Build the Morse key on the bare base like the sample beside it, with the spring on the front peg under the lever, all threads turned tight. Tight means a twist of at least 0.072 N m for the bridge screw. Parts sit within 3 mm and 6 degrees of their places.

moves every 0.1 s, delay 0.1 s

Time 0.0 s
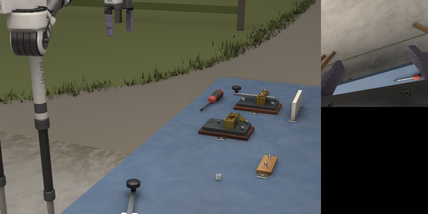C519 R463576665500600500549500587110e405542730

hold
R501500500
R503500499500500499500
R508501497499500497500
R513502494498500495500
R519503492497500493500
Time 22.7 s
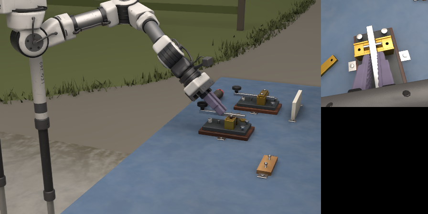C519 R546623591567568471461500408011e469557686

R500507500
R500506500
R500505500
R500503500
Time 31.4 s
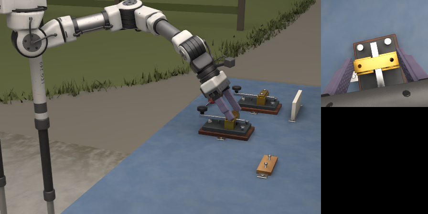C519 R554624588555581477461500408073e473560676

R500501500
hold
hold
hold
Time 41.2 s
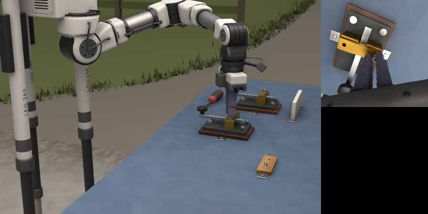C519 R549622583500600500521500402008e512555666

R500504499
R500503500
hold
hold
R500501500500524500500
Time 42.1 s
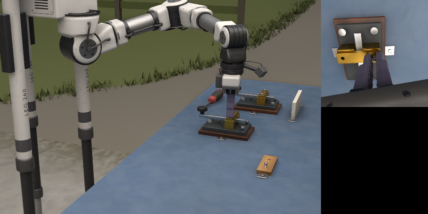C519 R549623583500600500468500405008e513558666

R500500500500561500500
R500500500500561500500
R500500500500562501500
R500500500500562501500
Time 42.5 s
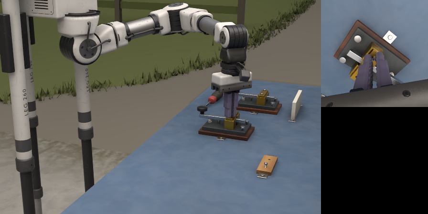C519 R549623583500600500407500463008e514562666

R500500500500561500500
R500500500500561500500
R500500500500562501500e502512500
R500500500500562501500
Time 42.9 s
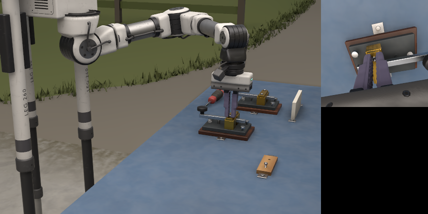C519 R550623583500600500407500537008e514566666

R500500500500561501500
R500501500500561500500
R500501500500562500500
R500501500500562501500
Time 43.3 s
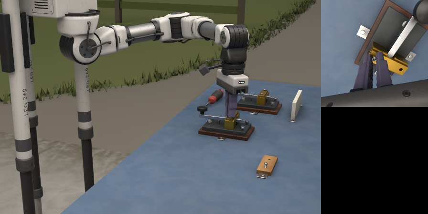C519 R550623583500600500479500598008e515569666

R500501500500562501500
R500501500500561500500
R500501500500557500500
R500501500500537500500
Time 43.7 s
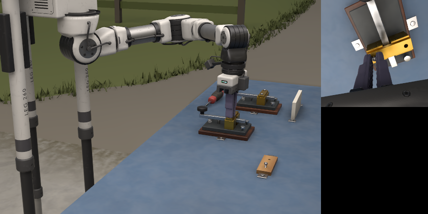C519 R550623583500600500562500579008e515571666

R500501500500516500500
hold
hold
R500501500500500500510
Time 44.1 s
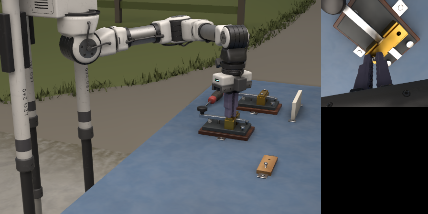C519 R550623583500600500585500553008e515572666

R500501500500500500506
hold
hold
R500499500500495500500
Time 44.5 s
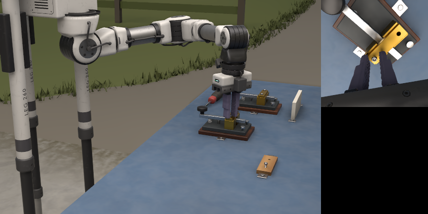C519 R550623583500600500585500553018e515572666

R500499500500475500500
R500499500500453500500
R500500500500440499500e500497499
R500500500500437499500
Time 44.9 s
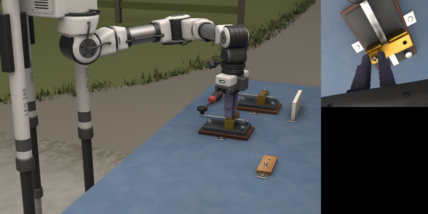C519 R550623583499600500554500584014e515571666

R500500500500437500500
R500500500500437500500
R500500500500437500500
R500500500500437500500
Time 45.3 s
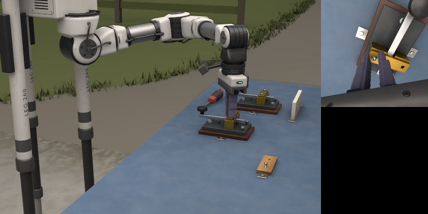C519 R550623583500600500468500595014e515569666

R501500500500437499500
R500500500500437499500
R499500500500437500500e499496501
R500499500500437500500
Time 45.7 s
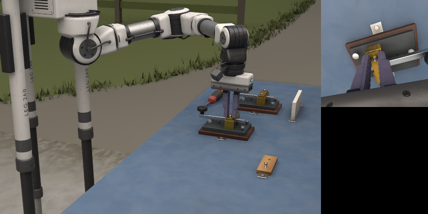C519 R550623583500600500406500535014e514566666

R500500500500437500500
R500500500500437499500
R500500500500437499500
R500500500500437499500
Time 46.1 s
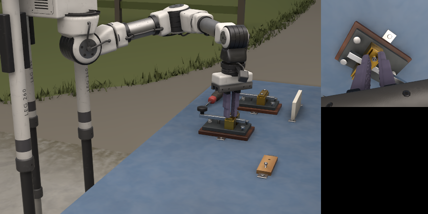C519 R550623583500600500414500449014e514563666

R500500500500437500500
R500500500499437500500
R500500500500437500500
R500500500500437499500
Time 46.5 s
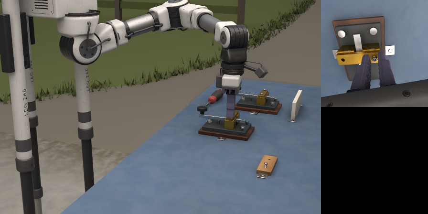C519 R550623583500600500486500401014e513558665

R500499500500437499500
R500500500500437500500e498490498
R500500500500437500500
R500500500500437500500
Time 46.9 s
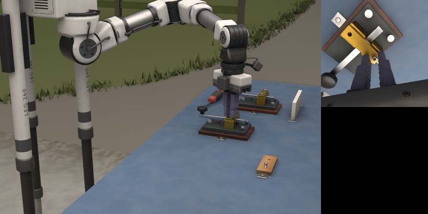C519 R550623583500600500568500427014e512553665

R500499500500438500500
R500500500500442500500
R500500500500462500500
R500500500500484500500
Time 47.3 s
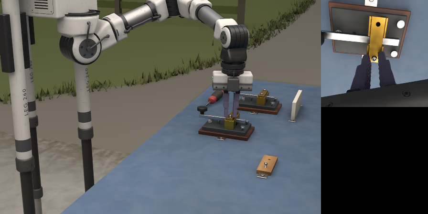C519 R550623583500600500600500501014e511547663

hold
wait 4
R499500500
hold
hold
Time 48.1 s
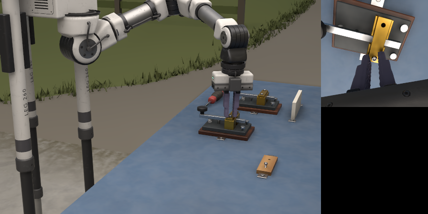C519 R549623583499600500600501507014e510546662

hold
R500500500500500500486
hold
hold
hold
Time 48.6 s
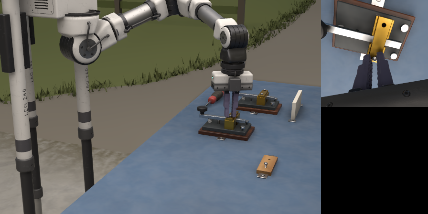C519 R549623583500600500600500507008e510546663

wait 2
R500500500500513500500
R499500500500537500500
R499500500500555500500
R499500500500562500500e504519506
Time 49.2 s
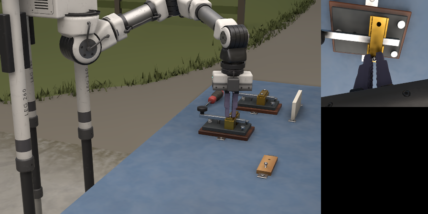C519 R549623583500600500599500485008e511547663

R499500500500563500500
R500500500500563500500
R500500500500563500500
R500500500500563500500
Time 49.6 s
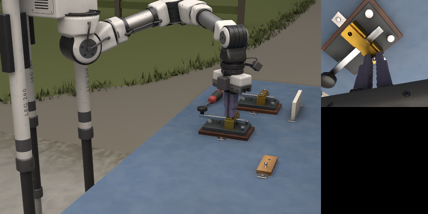C519 R549623583500600500552500414008e512554665

R500500500500562500500
R500500500500562500500
R500500500501563501500
R500500500501563501500
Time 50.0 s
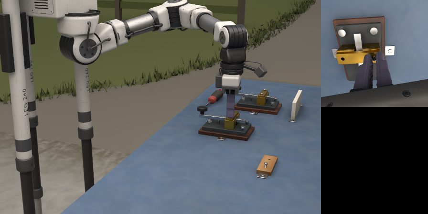C519 R549623583500600500466500406008e513559666

R500500500500563500500
R500500500500563500500
R500501500500563500500
R500501500500562500500
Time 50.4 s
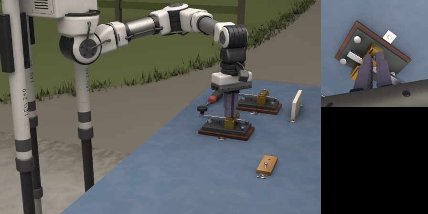C519 R549623583500600500406500467008e514563666

R500501500500562501500e502512500
R499501500501563501500
R499501500501563500500
R499501500500563500500
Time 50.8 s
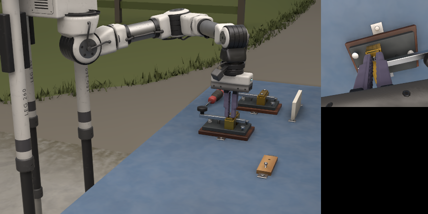C519 R550623583500600500415500552008e514567666

R499501500500563501500
R499501500501563501500
R499501500501563501500
R499501500501563501500
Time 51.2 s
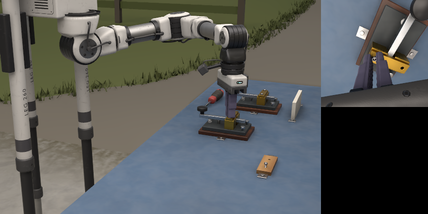C519 R550623583501600500487500599008e515569667

R499501500500562501500
R499501500500562500500
R499501500500550500500
R499501500501526500500
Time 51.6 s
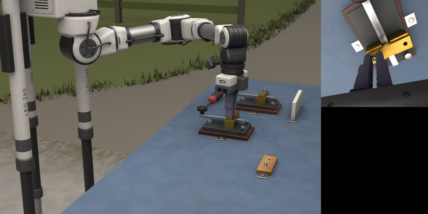C519 R550623583500600500568500573008e515571667

R499501500501508501500
hold
hold
hold
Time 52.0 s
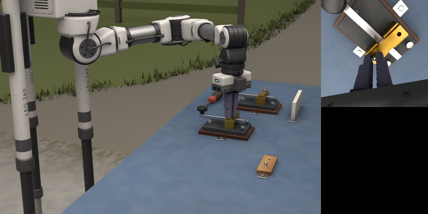C519 R550623583500600500584500555008e515571666

R499501500500499500510
R499501500500499500506
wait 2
R500500500500487500500e500504501
R500499500500464500500
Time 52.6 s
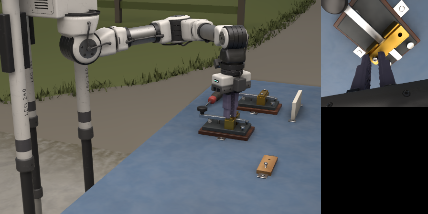C519 R549623583500600500583500555014e515572666

R501499499500445500500
R501499500500438500500
R500500500499437500500
R500500500499437499500
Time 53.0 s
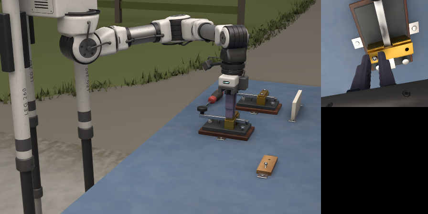C519 R549623583500600500532500595014e515571666

R500500500500438499500
R500500500500438500500
R500500500500437500500
R500500500500437500500
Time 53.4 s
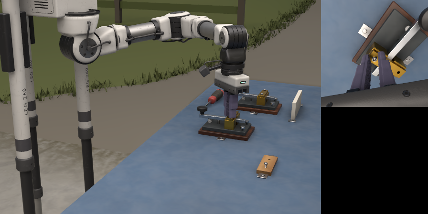C519 R549623583500600500447500585014e515568666

R500499500500437500500
R500500500499437500500
R500500500499437499500
R500500500500438499500
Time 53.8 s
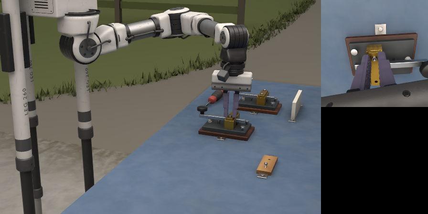C519 R549623583500600500401500512014e514565666

R500500500500438500500
R500500500500437500500
R500499500500437500500
R500499500499437499500e498492499
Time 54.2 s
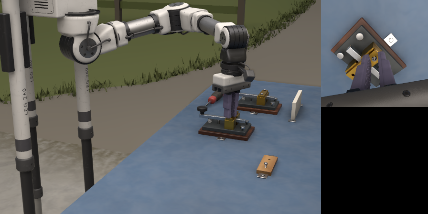C519 R549623583500600500420500440014e514561666

R500500500500437499500
R500500500500437500500
R500500500499437500500
R500500500500438499500
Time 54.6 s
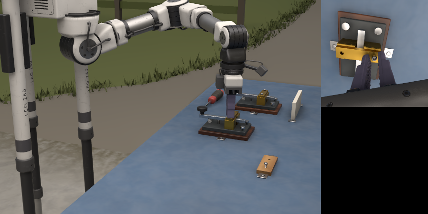C519 R549623583500600500508500400014e513557665

R500500500500438500500
R500499500500437500500
R500500500499437500500e497488498
R500500500500437499500
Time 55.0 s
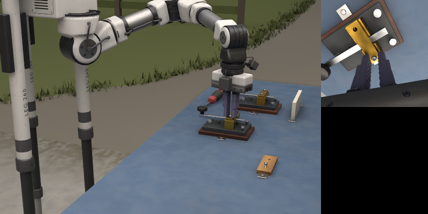C519 R549623583500600500582500443014e512551664

R500500500500451500500
R500500500500474500500
hold
R500500500
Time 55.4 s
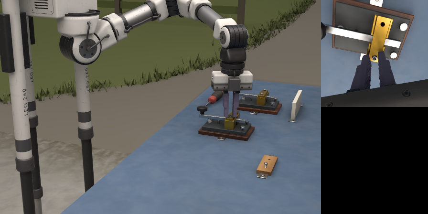C519 R549623583500600500600500507014e511546663

hold
R500500500500501500486
hold
R500500500500500500500
hold
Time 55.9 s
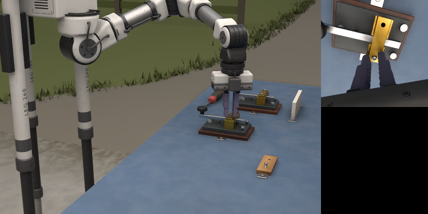C519 R549623583500600500600500507014e511546663

hold
hold
R500500500500513500500
R500500500500536500500
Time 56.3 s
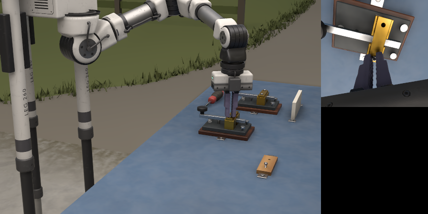C519 R549623583500600500600500506007e511546663

R500500500500555500500
R500500500500562501500
R500500500500563501500e504519505
R500500500500563500500
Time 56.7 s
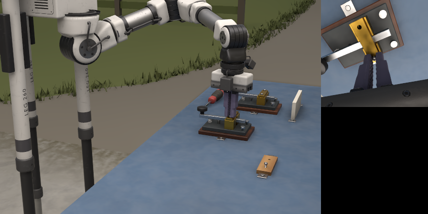C519 R549623583500600500577500436007e512551664

R500500500500562500500
R500500500500562500500
R500500500500563500500
R500500500500563500500
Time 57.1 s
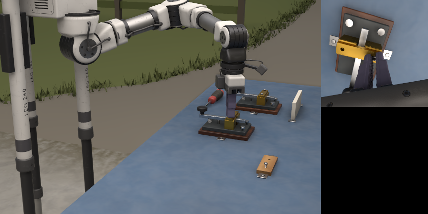C519 R549623583500600500499500400007e513557666

R500501500500563500500
R500501500500563500500
R500501500500563500500
R500501500501563500500
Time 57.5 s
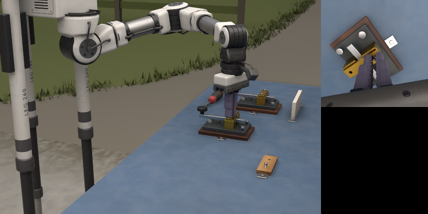C519 R549623583500600500421500438007e513561666

R500501500501563500500
R500501500501563501500e502511500
R500501500500562501500
R500501500500562501500
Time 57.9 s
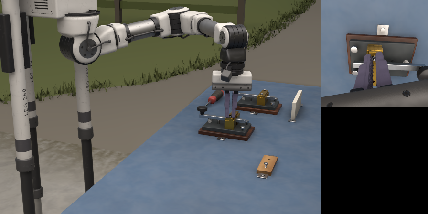C519 R550623583500600500403500522007e514565666

R500501500500563500500
R500501500500563500500
R500501500500563500500
R500501500501563500500
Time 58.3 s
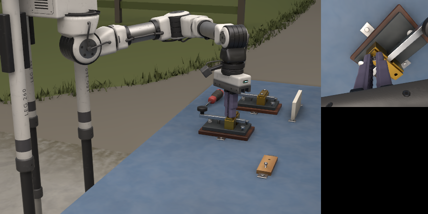C519 R550623583500600500455500590007e514568667

R500501500501563500500
R500501500500563500500
R500501500500563501500e501510500
R500501500501563500500
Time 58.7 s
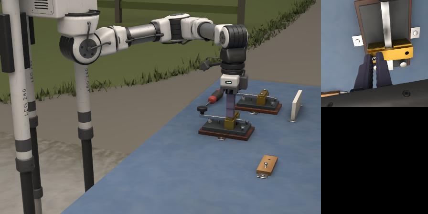C519 R550623583500600499542500591007e515570667

R499501500501549500500
R499501500500526500500
hold
hold
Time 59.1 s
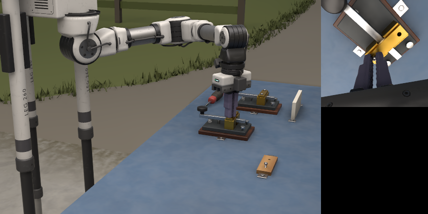C519 R550623583500600500584500555007e515573666

hold
R500501500500500500510
R500501500500500500507
hold
hold
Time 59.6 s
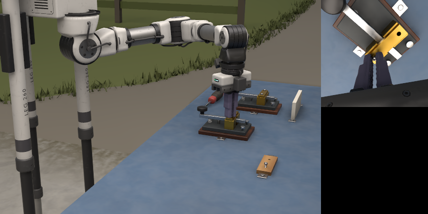C519 R550623583501600500584500554011e515573667

hold
hold
R500499500500486500500
R500499500500463500500
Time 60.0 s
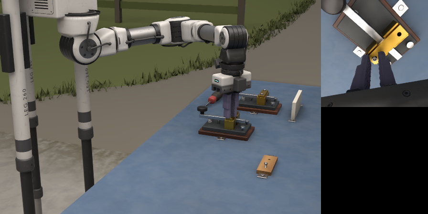C519 R549623583500600500583500555014e515573667

R500499500500445500500
R500500500500439500500
R500500500500438500500
R500500500500437500500
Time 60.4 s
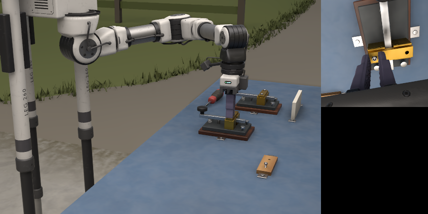C519 R549623583500600500523500597014e515571666

R500500500500437500500
R500500500499437500500
R500500500499437500500e499497501
R500500500500437500500
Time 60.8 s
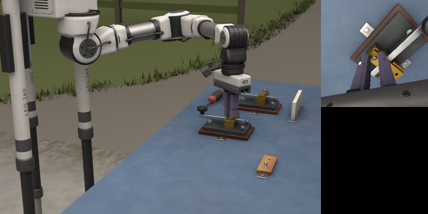C519 R550623583500600500439500579014e515568666

R500500500500437500500
R500500500500438499500
R500500500500438499500
R500499500500437500500
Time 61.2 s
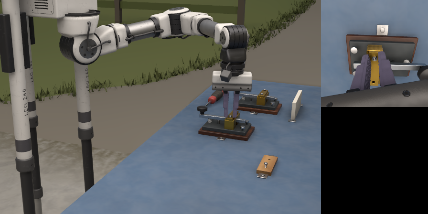C519 R549623583500600500400500503014e514565666

R500500500499437500500
R500500500499437500500
R500500500500437500500
R500500500500437500500e499492498
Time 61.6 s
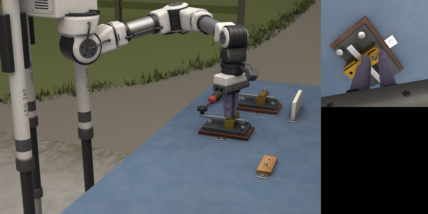C519 R549623583500600500435500424014e513561666

R500500500500437500500
R500500500500437500500
R500499500500438500500
R500500500500438499500
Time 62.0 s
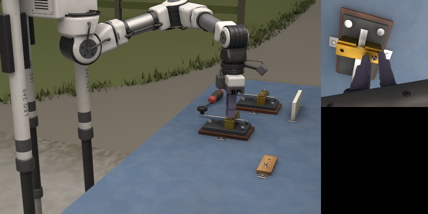C519 R550623583500600500519500402014e513557665

R500500500500437499500
R500500500500437500500e498488497
R500500500500437500500
R500500500499437500500
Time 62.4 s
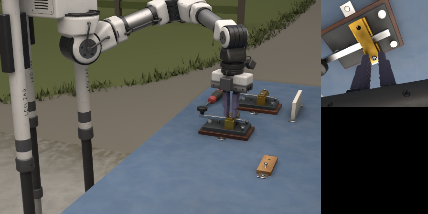C519 R549623583500600500588500452014e512552664

R500499500500451500500
R500499500500474500500
hold
hold
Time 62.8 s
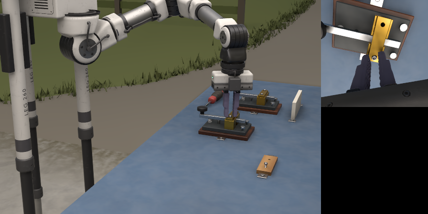C519 R549623583500600500600500507014e511547663

hold
R500500500500500500486
hold
hold
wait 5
